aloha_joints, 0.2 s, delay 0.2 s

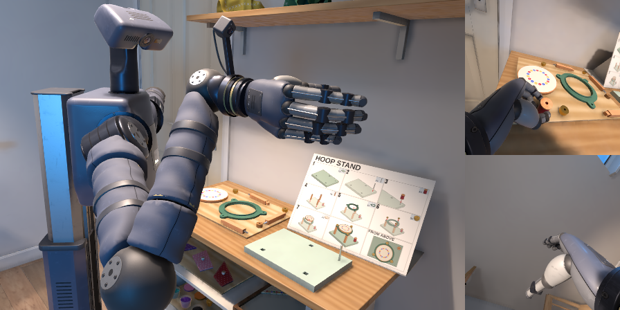R joints 33 66 14 142 14 -108 135, 428 -469 555, 99 -13 0, -13 -99 -7, 96, tips 15 -12 123, 21 106 124, 4 106 125, -13 107 122, -28 104 102. L joints 8 96 -110 112 -87 -75 -130, 196 449 37, 61 -55 -57, -68 -74 0, 9, tips 15 -31 124, 15 -66 125, 6 -43 71, -10 -40 63, -21 -39 57. Torso joints 717. Base. Camera 227 -932 600, 11 96 -26, 99 -10 4
[0.145, 1.677, -1.925, 1.962, -1.527, -1.309, -2.269, 0.09, 0.015, -0.031, 0.124, 0.015, -0.066, 0.125, 0.006, -0.043, 0.071, -0.010, -0.040, 0.063, -0.021, -0.039, 0.057, 0.579, 1.146, 0.252, 2.472, 0.249, -1.885, 2.360, 1.00, 0.015, -0.012, 0.123, 0.021, 0.106, 0.124, 0.004, 0.106, 0.125, -0.013, 0.107, 0.122, -0.028, 0.104, 0.102, 0.717, 0.000, 0.000, 0.000]

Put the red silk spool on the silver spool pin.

[0.262, 1.682, -2.032, 1.962, -1.536, -1.295, -2.269, 0.00, 0.015, -0.041, 0.121, 0.017, -0.055, 0.123, 0.006, -0.044, 0.067, -0.010, -0.040, 0.059, -0.021, -0.039, 0.054, 0.577, 1.146, 0.255, 2.473, 0.250, -1.885, 2.359, 1.00, 0.015, -0.012, 0.123, 0.021, 0.106, 0.124, 0.004, 0.106, 0.125, -0.013, 0.107, 0.122, -0.028, 0.104, 0.102, 0.717, 0.000, 0.000, 0.000]
